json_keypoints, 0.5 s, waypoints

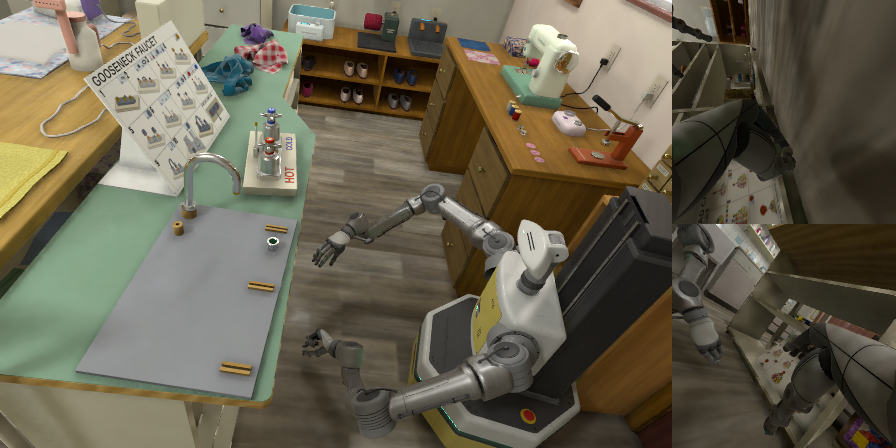R 697 -209 252, 27 55 -79, 35 70 62, 104, tips 9 -10 133, 25 112 135, 6 113 135, -11 113 131. L 677 85 72, 72 26 -64, -34 94 0, 5, tips 16 -36 134, 17 -65 135, 7 -48 69, -11 -46 62. Base. Camera 515 936 1479, 11 -75 -66, -96 -25 12
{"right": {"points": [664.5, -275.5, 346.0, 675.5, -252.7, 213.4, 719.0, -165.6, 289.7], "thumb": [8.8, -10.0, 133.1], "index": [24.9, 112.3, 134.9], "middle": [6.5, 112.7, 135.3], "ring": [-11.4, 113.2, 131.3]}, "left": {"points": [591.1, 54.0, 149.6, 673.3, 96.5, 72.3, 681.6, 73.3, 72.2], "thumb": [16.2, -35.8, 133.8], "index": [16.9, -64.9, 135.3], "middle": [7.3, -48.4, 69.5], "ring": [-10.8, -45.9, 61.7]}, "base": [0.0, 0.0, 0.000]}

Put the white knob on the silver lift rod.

{"right": {"thumb": [8.8, -9.9, 133.1], "index": [24.9, 112.2, 134.9], "middle": [6.5, 112.7, 135.4], "ring": [-11.4, 113.0, 131.4]}, "left": {"points": [581.6, 183.8, 220.2, 621.3, 202.0, 107.9, 632.8, 185.9, 111.2], "thumb": [17.2, -43.4, 132.3], "index": [17.9, -59.2, 134.5], "middle": [7.2, -48.4, 69.1], "ring": [-10.8, -46.0, 62.3]}, "base": [0.2, 0.0, 0.000]}
